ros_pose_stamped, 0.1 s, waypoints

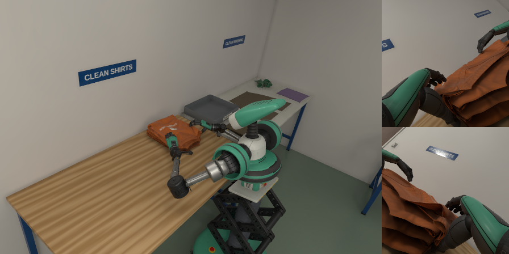R 621 -191 864, 63 48 -61, 48 38 79, 89, tips 15 -7 124, 21 95 126, 4 98 125, -12 98 121, -27 96 107. L 613 64 864, 65 -43 -63, -52 36 -78, 93, tips 15 12 123, 21 -95 126, 4 -98 126, -13 -99 122, -28 -96 107. Base. Camera -441 1274 1964, 51 -69 -51, -75 -65 11
right_pose: {position: {x: 0.6208, y: -0.1913, z: 0.8639}, orientation: {x: 0.394, y: 0.806, z: 0.395, w: 0.197}}
right_gripper: {position: 0.0891}
right_thumb: {thumb_x: 0.0145, thumb_y: -0.0074, thumb_z: 0.1240}
right_index: {index_x: 0.0207, index_y: 0.0951, index_z: 0.1255}
right_middle: {middle_x: 0.0038, middle_y: 0.0983, middle_z: 0.1248}
right_ring: {ring_x: -0.0124, ring_y: 0.0982, ring_z: 0.1214}
right_little: {little_x: -0.0273, little_y: 0.0957, little_z: 0.1067}
left_pose: {position: {x: 0.6133, y: 0.0644, z: 0.8638}, orientation: {x: -0.421, y: 0.799, z: -0.378, w: 0.206}}
left_gripper: {position: 0.0932}
left_thumb: {thumb_x: 0.0151, thumb_y: 0.0116, thumb_z: 0.1230}
left_index: {index_x: 0.0209, index_y: -0.0946, index_z: 0.1262}
left_middle: {middle_x: 0.0037, middle_y: -0.0985, middle_z: 0.1255}
left_ring: {ring_x: -0.0128, ring_y: -0.0986, ring_z: 0.1220}
left_little: {little_x: -0.0275, little_y: -0.0956, little_z: 0.1068}
base: {forward: 0.0000, left: 0.0000, turn_left: 0.000}

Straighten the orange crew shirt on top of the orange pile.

right_pose: {position: {x: 0.6218, y: -0.1920, z: 0.8635}, orientation: {x: 0.398, y: 0.803, z: 0.397, w: 0.198}}
right_gripper: {position: 0.0781}
right_thumb: {thumb_x: 0.0152, thumb_y: -0.0067, thumb_z: 0.1248}
right_index: {index_x: 0.0207, index_y: 0.0841, index_z: 0.1255}
right_middle: {middle_x: 0.0037, middle_y: 0.0853, middle_z: 0.1258}
right_ring: {ring_x: -0.0124, ring_y: 0.0862, ring_z: 0.1214}
right_little: {little_x: -0.0273, little_y: 0.0837, little_z: 0.1097}
left_pose: {position: {x: 0.6152, y: 0.0601, z: 0.8619}, orientation: {x: -0.422, y: 0.801, z: -0.375, w: 0.199}}
left_gripper: {position: 0.0843}
left_thumb: {thumb_x: 0.0144, thumb_y: 0.0113, thumb_z: 0.1233}
left_index: {index_x: 0.0209, index_y: -0.0856, index_z: 0.1252}
left_middle: {middle_x: 0.0037, middle_y: -0.0875, middle_z: 0.1255}
left_ring: {ring_x: -0.0128, ring_y: -0.0876, ring_z: 0.1220}
left_little: {little_x: -0.0275, little_y: -0.0846, little_z: 0.1088}
base: {forward: 0.0000, left: -0.0002, turn_left: -0.001}
